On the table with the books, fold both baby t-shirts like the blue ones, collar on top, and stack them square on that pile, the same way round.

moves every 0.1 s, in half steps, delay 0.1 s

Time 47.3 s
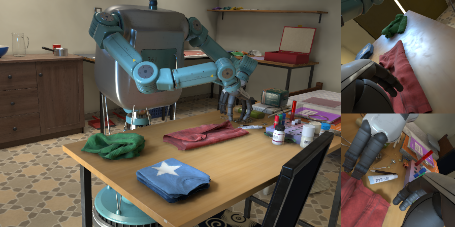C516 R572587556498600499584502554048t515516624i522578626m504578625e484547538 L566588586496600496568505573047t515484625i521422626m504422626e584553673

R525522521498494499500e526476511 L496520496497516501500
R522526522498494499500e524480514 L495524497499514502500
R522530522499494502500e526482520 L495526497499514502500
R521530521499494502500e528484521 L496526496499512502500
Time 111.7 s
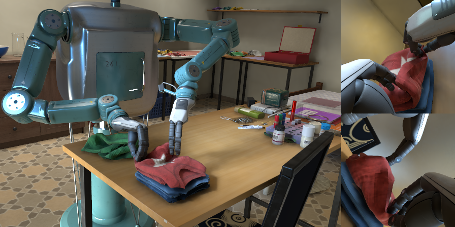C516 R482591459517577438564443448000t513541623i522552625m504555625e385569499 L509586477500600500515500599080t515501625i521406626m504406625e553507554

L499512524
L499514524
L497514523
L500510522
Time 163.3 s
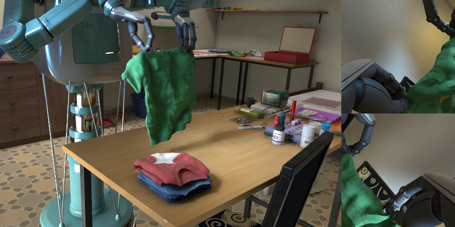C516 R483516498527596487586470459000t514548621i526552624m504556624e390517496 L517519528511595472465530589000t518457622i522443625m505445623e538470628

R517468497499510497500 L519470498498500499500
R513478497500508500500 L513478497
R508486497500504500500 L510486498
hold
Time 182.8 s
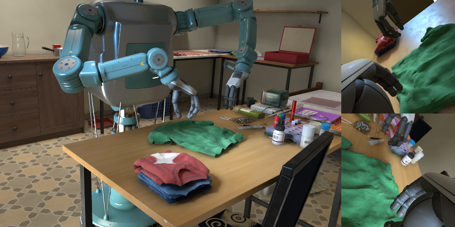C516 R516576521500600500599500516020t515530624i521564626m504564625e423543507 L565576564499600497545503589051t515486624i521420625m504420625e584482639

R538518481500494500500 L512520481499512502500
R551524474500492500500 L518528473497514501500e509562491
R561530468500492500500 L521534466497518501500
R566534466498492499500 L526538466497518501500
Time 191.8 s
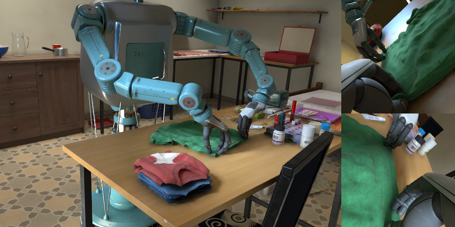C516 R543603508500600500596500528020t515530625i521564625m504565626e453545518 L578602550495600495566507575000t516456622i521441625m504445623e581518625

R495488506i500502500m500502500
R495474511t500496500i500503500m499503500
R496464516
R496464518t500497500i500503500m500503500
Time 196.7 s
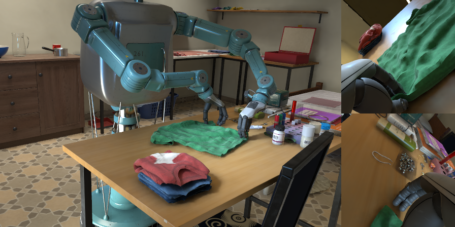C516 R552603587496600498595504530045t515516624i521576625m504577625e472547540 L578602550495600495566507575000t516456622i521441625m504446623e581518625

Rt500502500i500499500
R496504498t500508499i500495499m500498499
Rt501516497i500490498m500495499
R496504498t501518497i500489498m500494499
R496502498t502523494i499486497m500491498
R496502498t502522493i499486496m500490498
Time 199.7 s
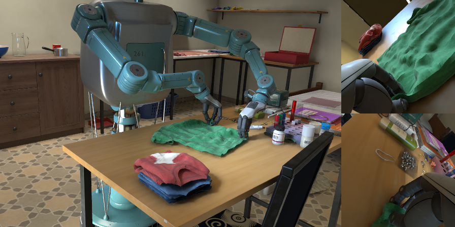C516 R549603587496600498595504530000t516545621i528552624m505554624e469549538 L578602550495600495566507575000t516456622i521441625m504446623e581518625

Rt503521489i492486493
Ri496483492
R499506497499500502500
hold
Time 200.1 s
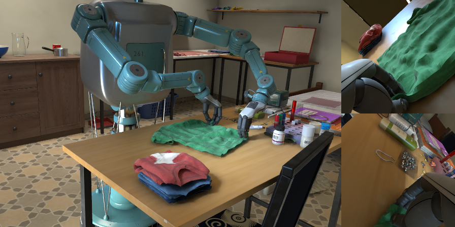C516 R549603587496600498595504530000t513545621i522555625m503555624e469549538 L578602550495600495566507575000t516456622i521441625m504446623e581518625

Rt505522489m501491496
hold
R498502499500500500500 L501498498
R496498498 L499498497501500498500
R494492495502498496500 L497496496504500497500
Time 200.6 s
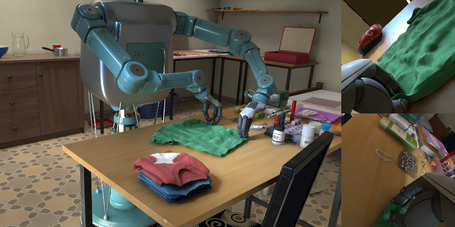C516 R549603586495600498595505530000t514545621i525554625m504555625e469549538 L579602550495600495566507575000t516456622i521441625m504446623e581518625

R491482491503494495500 L497494496504498496500
R490476488504492493500 L497492496505498494500
R489472486502492492500 L496490494505498494500
R487472485502492492500 L495490493507498495500
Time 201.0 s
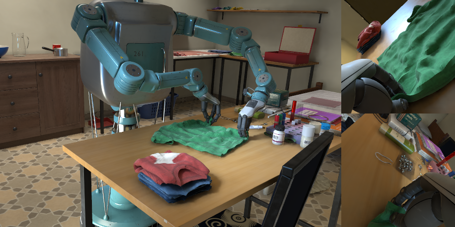C516 R547599584500600500594500534000t514545621i525554625m504555625e466548532 L578601549499600498565502576000t516456622i521441625m504446623e581514623

R487474485504490493500 L496490491507500495500
R487478482504490493500 L495492493507500495500t503477489
R487480482504490493500 L493492492507498495500
R485480481504488493500e479486465 L493494492507498495500
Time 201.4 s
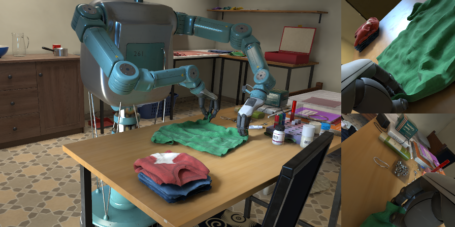C516 R544594581506600502591494541000t514545621i525553625m504555625e461547526 L577599547503600504564495577000t516455622i521441625m504446623e580510620

R483480480504488493500 L492494489504498496500m500505498
R480484477503488495500 L492494489504500496500t502477488i498521491
R481484475503488495500 L492492489504500496500
R481488475504486496500 L492494489506498496500
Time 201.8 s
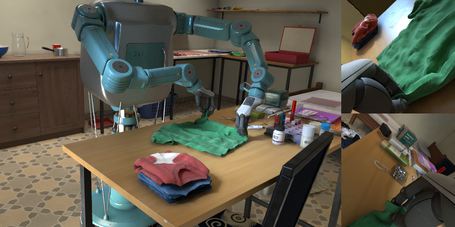C516 R541590576511599505586488549000t514546621i525553625m504555625e456544519 L575597545506600507563490577000t515455622i516441625m504446623e579507616

R482492478505488494500 L490496488506498496500
R482496478505490494500 L490500488507500495500
R482500478503490495500 L492500489505500494500e492500485
R484504479503490495500 L492500489504498496500e494504490
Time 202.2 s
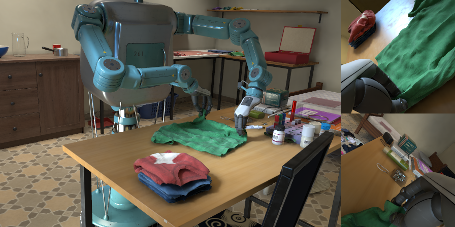C516 R537589571514599509582483555000t514546621i525553625m504555625e451542514 L574597543510599512562484577000t515455622i516441625m504446623e577506612

R484506479504492496500 L492502489504498496500e493502487
R484510479505494494500 L492502489506498496500e490502484
R483510480505494494500 L492502489506498496500e490502484
R485512481504494496500 L491502491504498496500e491502482
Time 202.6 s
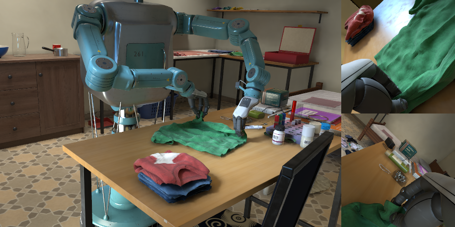C516 R534590567518597513578477559000t514546621i525553625m504555625e445541511 L572597541512598516561480577000t515455622i516441625m504446623e575506609

R485512481504494496500 L491504491504500496500
R487512482504494496500i495483492 L494504490504500496500
R486514484504492496500 L492504489506500496500
R487516485505492494500 L492504489506500496500e487508485
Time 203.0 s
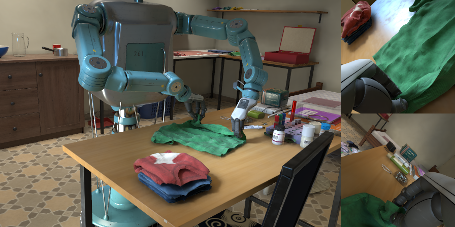C516 R531593564521596518574473562000t513546621i519555625m504555625e441541509 L571598539515597520560475576000t515455622i516441625m504446623e573506605

R488518483505494494500i501481491 L492506489504500496500e490512488
R488520483504494496500 L492508489504500496500
R489520486504496496500e485506499 L492506489504500496500
R490516488504496496500 L493506492
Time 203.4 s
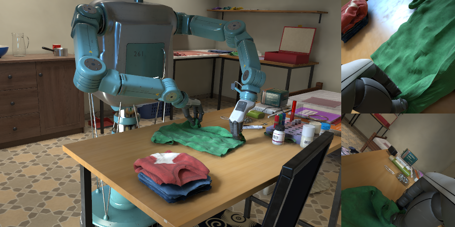C516 R528597560524595522570468564000t513545621i519555625m504555625e437542509 L569599537518596523559470575000t515455622i516441625m504446623e570508602

R495512493 L496506496501500498500
R497506496501498498500 L497504496
R498502499
hold
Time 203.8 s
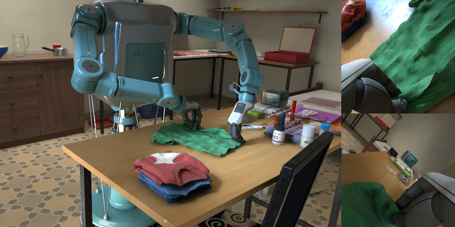C516 R527598559525594523569466564000t513545621i519555625m504555625e435543509 L568600536519595524559470575000t515455622i516441625m504446623e569509601

hold
R497498496500498500500 L498500499
R494494495 L497498496
R487492489501496498500 L496496494
R482488487501492498500 L496494491502500501500
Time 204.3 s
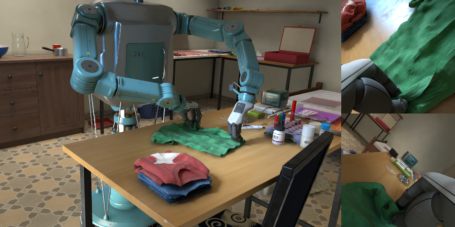C516 R527597559525594524568466565000t513545621i519555625m504555625e434543509 L568600536519595524559470575000t515455622i516441625m504446623e569509601

R479486485504490497500 L492494489e494508495
R478486482504490497500 L489494490e496510498
R478492482503492499500 L491496491e498508499
R479494485501492498500 L494496490e496506496
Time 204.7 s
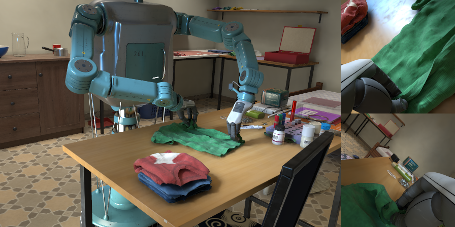C516 R522594555525593527563463569000t513545621i519554625m504555625e429543508 L566598534518595525559469575000t515455622i516441625m504446623e568510600

R480500486503490499500 L491500491e496508496
R481504484504490497500 L493502492e495508497
R481512484504490497500 L493504492e494508495
R481514484504490497500 L493504492e494506495
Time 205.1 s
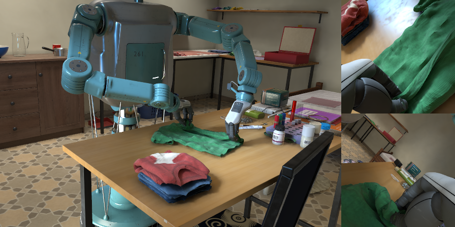C516 R518595552525592530557461572000t513545621i519554625m504555625e426544508 L565598532518595524559469575000t515455622i516441625m504446623e567512599

R483514485504490497500 L490504493
R484514487504490497500 L492504494
R487512491503492499500 L496504496
R493508492 L497504496
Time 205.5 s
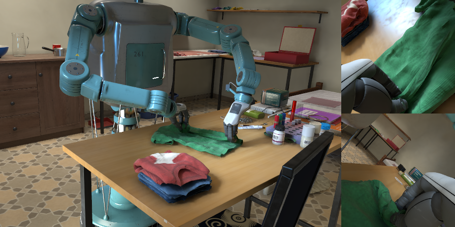C516 R514598549524591535551458575000t513545621i519554625m504555625e425546509 L563599530519595525559469575000t515455622i516441625m504446623e565513598

R497504496500498500500
hold
hold
hold
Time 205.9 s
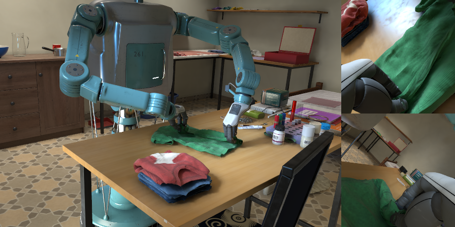C516 R514598549523591535550458575000t513545621i519554625m504555625e425546509 L563600530518595524559469575000t515455622i516441625m504446623e565513597

hold
Rt506522489
R498500499497500501500t505515493i501486494m501493497
R499500497496500503500t503501500i502496498m501499499
R497498496496500503500t502489502i501505500m500505500
R497498496496502504500t502490503i500504500m500503500
R497498496494502504500t502484502i500510500m500509500
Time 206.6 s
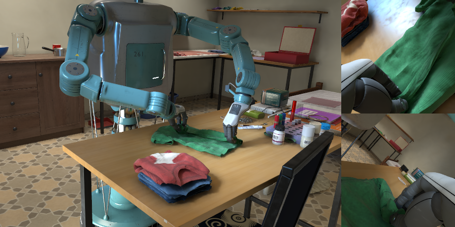C516 R513598548522592533551460576002t514540623i521556625m504557625e425545508 L563600530518595524559469575000t515455622i516441625m504446623e565513597

R497498496494502504500t501493501i500504500m500504500
R497498496493502505500t500492500i500507500m500507500
R497498496493502505500t500498500i500502500m500502500
R497496496493502505500t500494500i500507500m500507500
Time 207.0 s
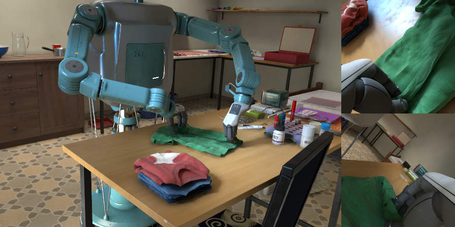C516 R512598547519594528554466577021t515529624i521564625m504564625e425543507 L563600530518595524559469575000t515455622i516441625m504446623e565513597

R496496496493502505500t500498500i500503500m500503500
R497496496493502505500t500494500i500506500m500506500e504480488
R497496496491502504500t500497500i500502500m500502500
R496490498492504507500t500495500i500504500m500504500
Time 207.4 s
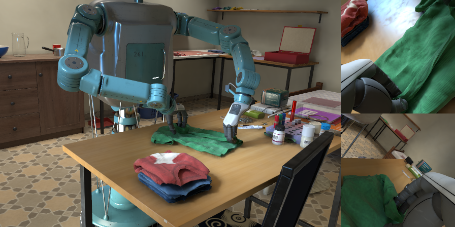C516 R512597546517596523556471578029t515525624i521569625m504569625e425540505 L563600530518595524559469575000t515455622i516441625m504446623e565513597

R496484498492510507500t500497500
R495474497492514507500t500497500i500503500m500503500
R494470499492518507500t500498500m500502500
R496468500492520507500
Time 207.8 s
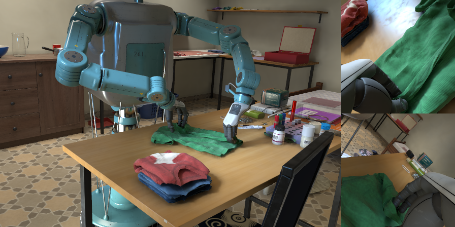C516 R511593545513598515563480575038t515521624i521573625m504573625e424534502 L563600530518595524559469575000t515455622i516441625m504446623e565513597

R497474501492522507500t500499500
R500480504494524508500
R501484507495524506500
R502486510495526506500
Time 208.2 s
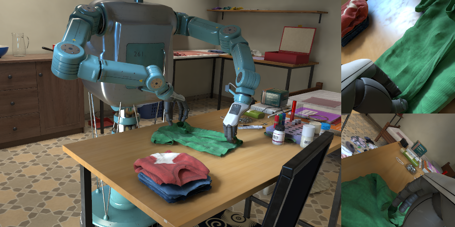C516 R510588546509599508576488564039t515520624i521574625m504574625e423530500 L563600530518595524559469575000t515455622i516441625m504446623e565513597

R504488515496530507500
R507488517496532507500
R509488518497534505500
R508490520497534505500
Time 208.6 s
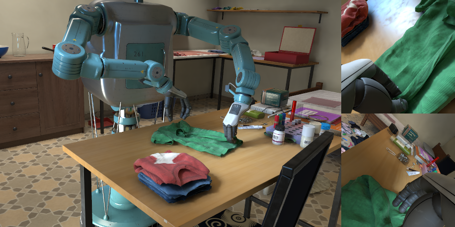C516 R511586548506600503588494547039t515520624i521574625m504574625e425532501 L563600530518595524559469575000t515455622i516441625m504446623e565513597

R508490520497532505500
R509492518497530505500
R509492518500530504500
R507494517500526504500e525514513
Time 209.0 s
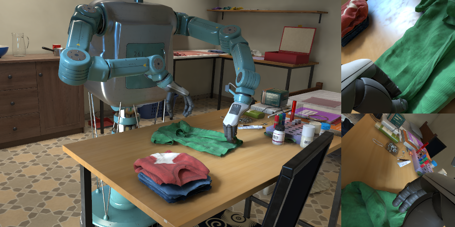C516 R513584552502600500597498526039t515520624i521574625m504574625e429537504 L563600530518595524559469575000t515455622i516441625m504446623e565513597

R506494514498520504500e522510509
R504496509499514502500e517508506
R504498506500510500500e511506505
Re505502503
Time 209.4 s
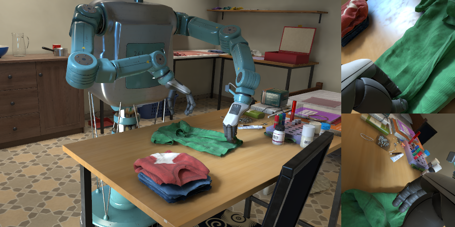C516 R514583555501600500599499512039t515520624i521574625m504574625e433539505 L563600530518595524559469575000t515455622i516441625m504446623e565513597

hold
hold
R504502502500500504500
R508504506501502507500
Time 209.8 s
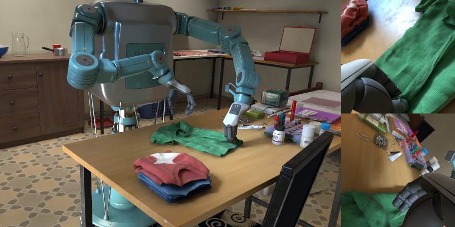C516 R514583555500600500599500511039t515520624i521574625m504574625e434539506 L563600530518595524559469575000t515455622i516441625m504446623e565513597

R515506510499506511500
R520508510499508515500
R525510513499510520500
R529512514498512521500
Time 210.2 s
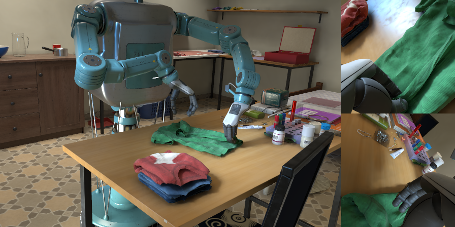C516 R516584557493600500599507507039t515520624i521574625m504574625e440539507 L563600530518595524559469575000t515455622i516441625m504446623e565513597

R530512515499512524500
R529514514499510524500
R527516513500510522500
R522516513501510521500
